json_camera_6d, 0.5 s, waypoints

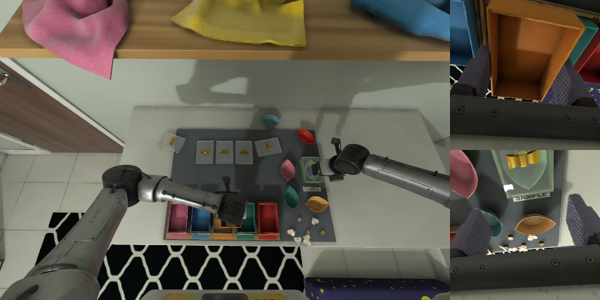R 395 92 706, 0 36 93, 100 0 0, 94. L 21 228 656, 0 36 93, 100 1 0, 75. Base. Head 0 69. Camera 822, 0 -36 -93
{"right": {"position": [0.395, 0.092, 0.706], "rotation": [0.001, -0.932, 0.363, 1.000, 0.001, 0.000], "gripper": 0.094}, "left": {"position": [0.021, 0.228, 0.656], "rotation": [0.009, -0.932, 0.362, 1.000, 0.008, -0.004], "gripper": 0.075}, "base": [0.000, 0.000, 0.000], "head": [0.001, 1.199]}

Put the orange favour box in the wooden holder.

{"right": {"position": [0.395, 0.092, 0.706], "rotation": [0.001, -0.932, 0.363, 1.000, 0.001, -0.001], "gripper": 0.094}, "left": {"position": [-0.007, 0.260, 0.678], "rotation": [0.009, -0.931, 0.364, 1.000, 0.009, -0.002], "gripper": 0.072}, "base": [0.000, 0.000, 0.000], "head": [0.003, 1.199]}
